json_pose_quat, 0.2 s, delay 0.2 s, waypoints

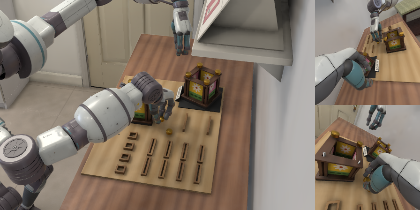R 751 227 69, -1 2 -100, 11 99 2, 15, tips 21 40 153, 34 76 155, 9 76 154. L 655 559 167, -1 -1 -100, -72 69 0, 29, tips 21 -33 153, 34 -83 155, 9 -83 154. Base. Camera 1351 -858 1114, -39 68 -62, 87 49 0
{"right": {"position": [0.751, 0.227, 0.069], "rotation": [0.007, -0.056, -0.998, -0.011], "gripper": 0.015, "thumb": [0.021, 0.040, 0.153], "index": [0.034, 0.076, 0.155], "middle": [0.009, 0.076, 0.154]}, "left": {"position": [0.655, 0.559, 0.167], "rotation": [0.008, 0.392, -0.920, 0.004], "gripper": 0.029, "thumb": [0.021, -0.033, 0.153], "index": [0.034, -0.083, 0.155], "middle": [0.009, -0.083, 0.154]}, "base": [0.000, 0.000, 0.000]}

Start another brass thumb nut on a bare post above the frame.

{"right": {"position": [0.725, 0.225, 0.156], "rotation": [0.005, -0.059, -0.998, -0.013], "gripper": 0.001, "thumb": [0.022, 0.050, 0.151], "index": [0.033, 0.069, 0.153], "middle": [0.009, 0.073, 0.153]}, "left": {"thumb": [0.021, -0.034, 0.153]}}
